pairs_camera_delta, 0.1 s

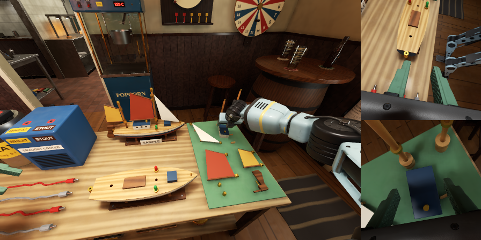R 268 29 772, 6 36 93, 99 8 -10, 72. L -424 149 315, 70 49 52, 14 63 -77, 34. Base. Head -8 39. Camera 585, 0 -77 -63

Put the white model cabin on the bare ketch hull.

R: position x=+0 y=+10 z=+7 rotation rx=+0.0 ry=+0.0 rz=-0.1 | L: position x=+0 y=+0 z=+0 | head pan=+0.1 tilt=-0.1
